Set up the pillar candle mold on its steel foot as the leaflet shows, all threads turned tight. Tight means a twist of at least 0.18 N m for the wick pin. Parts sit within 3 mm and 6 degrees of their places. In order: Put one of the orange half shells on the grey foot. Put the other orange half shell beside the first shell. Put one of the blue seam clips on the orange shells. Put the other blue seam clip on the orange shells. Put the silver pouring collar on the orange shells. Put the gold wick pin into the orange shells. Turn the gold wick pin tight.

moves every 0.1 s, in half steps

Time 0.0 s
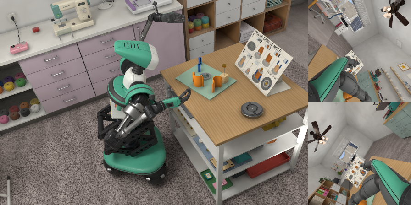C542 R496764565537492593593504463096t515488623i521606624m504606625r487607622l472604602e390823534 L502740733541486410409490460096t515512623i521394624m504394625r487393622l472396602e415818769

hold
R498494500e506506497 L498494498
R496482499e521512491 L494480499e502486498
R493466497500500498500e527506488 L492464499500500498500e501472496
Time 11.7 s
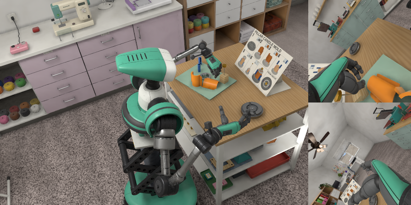C542 R554729479530492595595504470096t515488623i521606624m504606625r487607622l472604602e470805438 L558811649516598508451500587012t516470624i524436625m506450625r490460565l479461559e465794663

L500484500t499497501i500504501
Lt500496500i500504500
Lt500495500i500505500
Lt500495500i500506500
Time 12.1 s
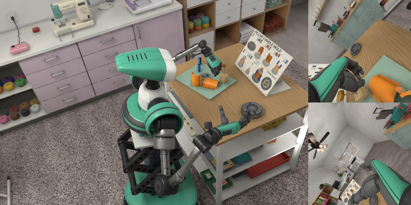C542 R554729479530492595595504470096t515488623i521606624m504606625r487607622l472604602e470805438 L558809649516598508451500587006t515466624i524441625m506450625r490460566l479461560e466793664

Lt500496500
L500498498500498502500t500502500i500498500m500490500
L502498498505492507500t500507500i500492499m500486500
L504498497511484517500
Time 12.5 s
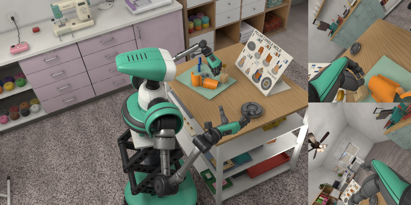C542 R553729479530492595595504470096t515488623i521606624m504606625r487607622l472604602e470805438 L558809649513599510449498586009t515465624i524441625m506442625r490460566l479461560e467793664

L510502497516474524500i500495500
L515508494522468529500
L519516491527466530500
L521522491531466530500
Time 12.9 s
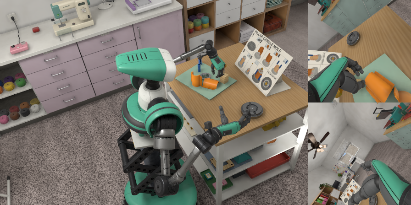C542 R554729479530492595595504470096t515488623i521606624m504606625r487607622l472604602e470805438 L560811648488596525434474571019t515470624i524436625m506436625r490460566l479461560e476789661

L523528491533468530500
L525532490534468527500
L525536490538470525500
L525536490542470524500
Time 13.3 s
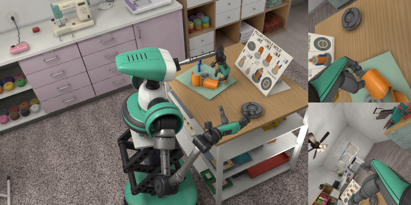C542 R554729479530492595595504470096t515488623i521606624m504606625r487607622l472604602e470805438 L564817647460582541429444543019t515470624i524436625m506436625r490460566l479461560e490787654

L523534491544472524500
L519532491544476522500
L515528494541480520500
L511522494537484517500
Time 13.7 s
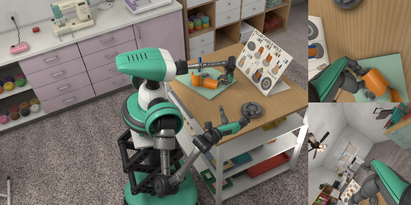C542 R554729479530492595595504470096t515488623i521606624m504606625r487607622l472604602e470805438 L567823646438557554436424508019t515470624i524436625m506436625r490460566l479461560e503784642

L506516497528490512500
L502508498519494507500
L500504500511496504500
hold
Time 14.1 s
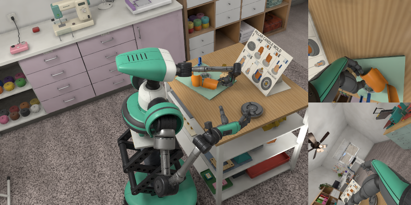C542 R554729479530492595595504470096t515488623i521606624m504606625r487607622l472604602e470805438 L568825646431544557442419492019t515470624i524436625m506436625r490460566l479461560e508783635

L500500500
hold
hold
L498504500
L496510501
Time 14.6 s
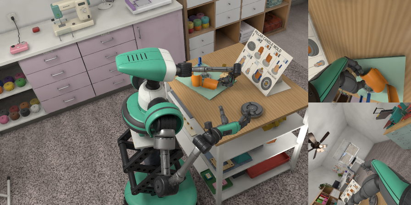C542 R554729479530492595595504470096t515488623i521606624m504606625r487607622l472604602e470805438 L568826646431544557442419492019t515470624i524436625m506436625r490460566l479461560e507783635

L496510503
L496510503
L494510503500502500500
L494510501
